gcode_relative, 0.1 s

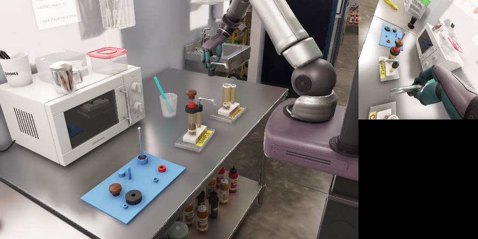R 491 -267 259, 0 0 -100, 63 78 0, 3, tips 15 38 124, 25 56 125, 5 55 124, -10 43 56, -22 42 51. Base. Camera -24 889 660, 45 -76 -46, -87 -50 -3

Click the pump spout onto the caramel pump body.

G91 G1 X-7.5 Y-21.1 Z-8.0 A0.0 B0.0 C0.0 S0.0
